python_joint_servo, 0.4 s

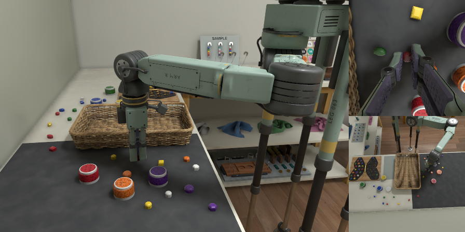R joints -55 95 88 109 85 91 135, 699 -1 41, 0 0 -100, 17 99 0, 13. Torso joints 610. Base. Camera 868 635 437, -37 -84 -40, -92 40 0
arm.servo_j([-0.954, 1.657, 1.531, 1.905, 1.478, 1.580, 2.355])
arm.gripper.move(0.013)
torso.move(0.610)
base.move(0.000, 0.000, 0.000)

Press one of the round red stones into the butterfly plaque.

arm.servo_j([-0.882, 1.754, 1.411, 1.955, 1.339, 1.654, 2.229])
arm.gripper.move(0.000)
